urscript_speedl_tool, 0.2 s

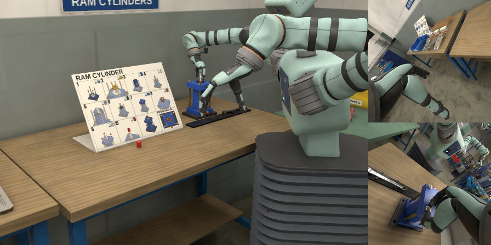R 82 419 1814, 0 100 0, 32 0 -95, 3, tips 14 28 90, 15 49 91, 5 38 53. L 92 267 855, 0 100 0, 96 0 26, 81, tips 13 10 103, 18 -89 104, 3 -90 105. Base. Camera 576, 0 33 94, 100 -1 0

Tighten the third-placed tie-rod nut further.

speedl(in_tool([0.003, 0.002, 0.005, -0.01, 0.01, -0.77]), a=5) # right
rq_move(241) # right
set_thumb([0.002, -0.016, 0.004]) # right
set_index([0.000, 0.010, 0.004]) # right
set_middle([0.000, 0.000, 0.000]) # right
speedl(in_tool([0.001, 0.003, -0.002, 0.00, 0.00, 0.00]), a=5) # left
rq_move(0) # left
set_thumb([0.000, 0.000, 0.000]) # left
set_index([0.000, 0.000, 0.000]) # left
set_middle([0.000, 0.000, 0.000]) # left
set_base([0.000, 0.000, 0.00])
